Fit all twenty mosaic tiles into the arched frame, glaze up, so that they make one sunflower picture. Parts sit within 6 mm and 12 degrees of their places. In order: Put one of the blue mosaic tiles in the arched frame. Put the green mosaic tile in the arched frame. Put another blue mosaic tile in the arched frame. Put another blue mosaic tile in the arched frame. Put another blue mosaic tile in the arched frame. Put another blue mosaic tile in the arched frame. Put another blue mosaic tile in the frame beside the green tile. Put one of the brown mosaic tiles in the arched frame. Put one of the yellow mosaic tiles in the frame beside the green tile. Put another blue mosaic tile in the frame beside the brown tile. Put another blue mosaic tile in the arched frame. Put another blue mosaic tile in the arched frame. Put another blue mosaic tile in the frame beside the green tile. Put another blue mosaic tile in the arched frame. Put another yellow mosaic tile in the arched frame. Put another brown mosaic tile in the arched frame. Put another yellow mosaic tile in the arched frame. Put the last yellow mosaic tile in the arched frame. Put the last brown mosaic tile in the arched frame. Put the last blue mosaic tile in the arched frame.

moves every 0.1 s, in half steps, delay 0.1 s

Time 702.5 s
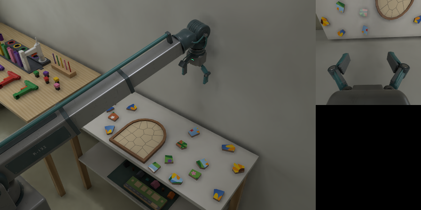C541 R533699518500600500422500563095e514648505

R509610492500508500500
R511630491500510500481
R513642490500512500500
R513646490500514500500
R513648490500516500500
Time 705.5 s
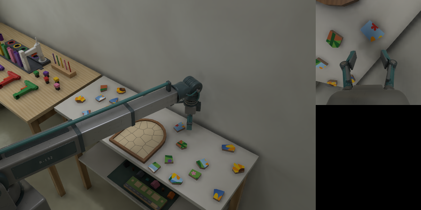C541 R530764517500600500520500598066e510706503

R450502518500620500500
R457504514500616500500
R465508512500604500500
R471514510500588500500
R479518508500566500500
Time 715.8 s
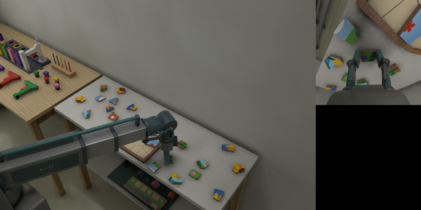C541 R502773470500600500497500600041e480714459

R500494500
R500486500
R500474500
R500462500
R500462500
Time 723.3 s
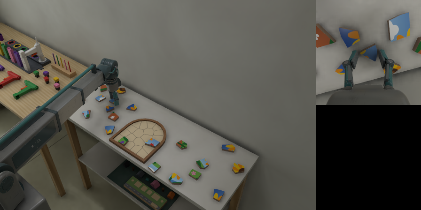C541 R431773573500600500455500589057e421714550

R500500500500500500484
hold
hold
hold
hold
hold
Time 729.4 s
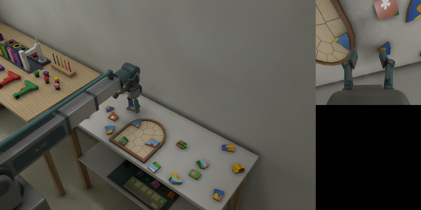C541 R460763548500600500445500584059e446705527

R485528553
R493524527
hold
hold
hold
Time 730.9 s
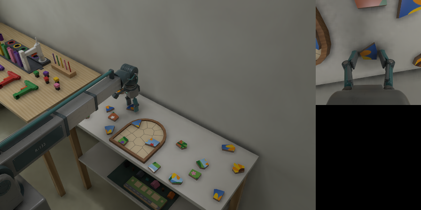C541 R457774559500600500439500579057e444715538

hold
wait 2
R500498500500500500496
R500490500
R500480500
R500466500
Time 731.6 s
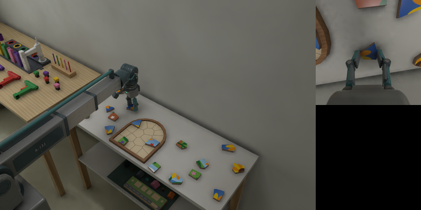C541 R457773559500600500439500579046e444714538

R499458498
R499466498
hold
hold
hold
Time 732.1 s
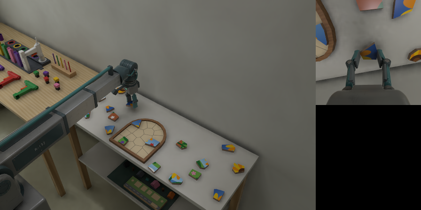C541 R457767559500600500439500579046e444709538

hold
R506490491500510500500
R517482478500522500500
R533478459500542500500
R547480439500560500500
R563488419500582500500
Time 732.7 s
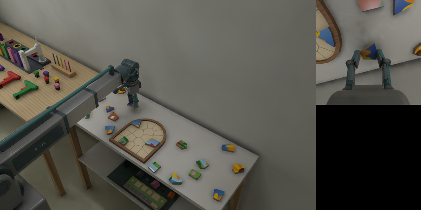C541 R460764555500600500451500587046e446707535

R573494404500596500500
R581498395500604500500
R581500395500604500500
R571506405500594500500
R560512422500580500500
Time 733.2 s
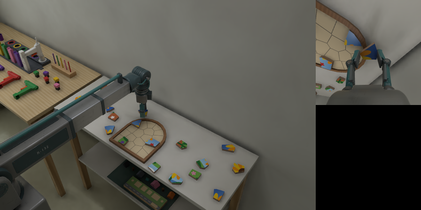C541 R475763535500600500516500599046e457705518

R543520444499558498500
R528524462499540498500
R515518479499522498500
R506510491
hold
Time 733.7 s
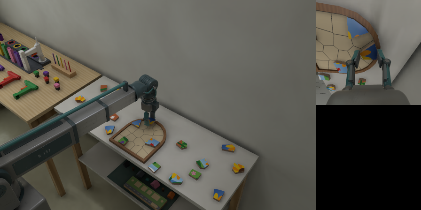C541 R482767525500600500549500587046e464709507

hold
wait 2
R500502500501500502500
R500506500
R500510500
R500516500
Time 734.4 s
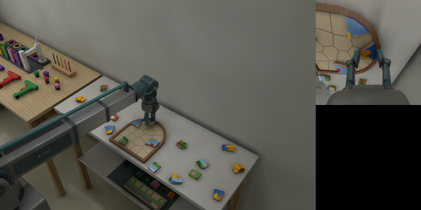C541 R482768525500600500549500587046e465709507

R500518500
R500518500
R500514500
R500508500500500500510
R500504500500500500505
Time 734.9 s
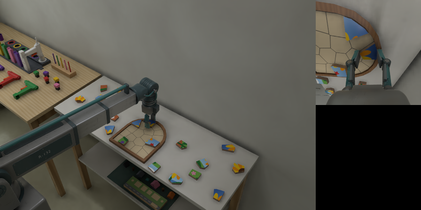C541 R482771525500600500549500587046e465712507

R500500500
hold
hold
hold
R500488500
R498476501
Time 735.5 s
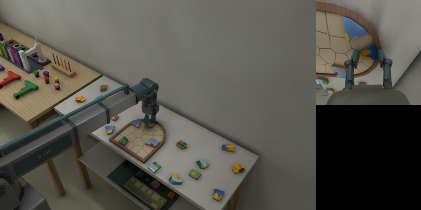C541 R482771525500600500549500587051e465712507

R485468507500492500500
R468468517500484500500
R441470534500470500500
R414472547500456500500
R387480561500440500500
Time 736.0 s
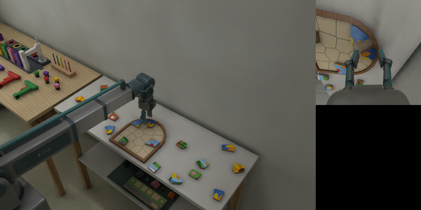C541 R476765528500600500540500592051e461708509

R368490571500428500500
R357496577500422500500
R354500579500418500500
R352500580500418500500
R354502579500422500500
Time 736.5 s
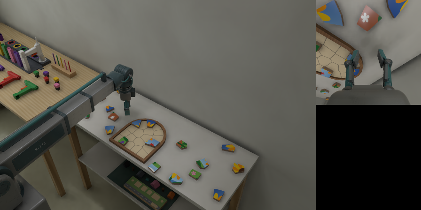C541 R450763543500600500490500599051e439705521

R370508572500432500500
R389514560501444502500
R421520543501460502500
R446522530501474502500
R470518516500486500500
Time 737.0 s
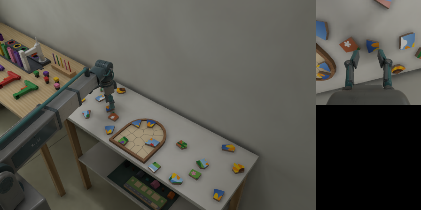C541 R427765557500600500450500587051e417707533

hold
R497504502
hold
hold
R500514500
R500528500
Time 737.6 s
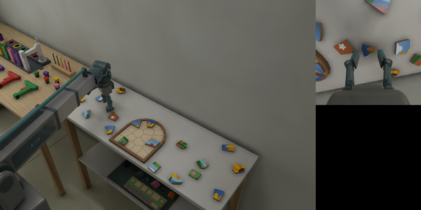C541 R424767558500600500446500584051e414709535

R500536500
R500532500
R500522500
hold
hold
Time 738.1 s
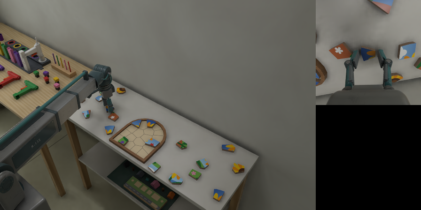C541 R424773558500600500446500584051e414714535

hold
R500500500500498500484
hold
hold
hold
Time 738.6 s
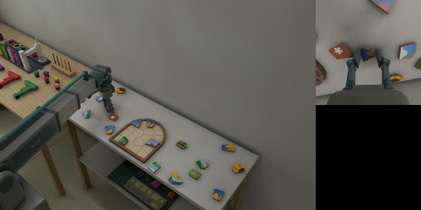C541 R424773558500600500446500584040e414714535

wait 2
R500496500
R500488500
R500474500
R500460500
R500460500
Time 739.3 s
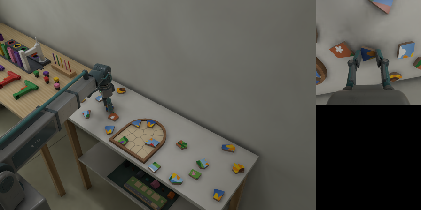C541 R424771558500600500446500584039e414713535

R499472498
hold
hold
hold
hold
R515492493500492500500
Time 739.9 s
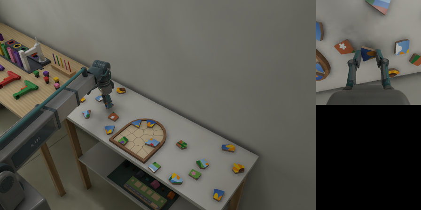C541 R424767558500600500446500584039e414708535

R532486483500482500500
R557480468500464500500
R580482454500448500500
R606486440500428500500
R624490430500414500500
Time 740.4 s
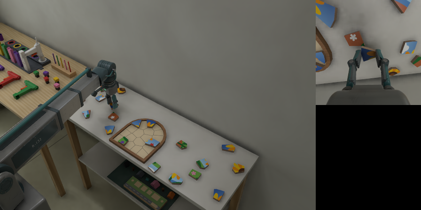C541 R433764553500600500429500571039e420706531

R637494424500406500500
R640498422500402500500
R642500421499402498500
R642502421499402498500
R641502419499402498500
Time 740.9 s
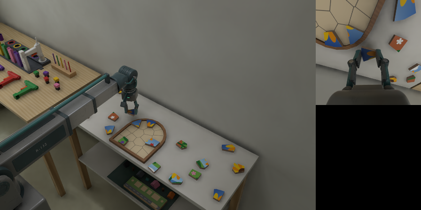C541 R461763537499600500401499513039e443705518

R637504422499404498500
R624510430500414500500
R605514441500428500500
R577520458500448500500
R551520472499466498500
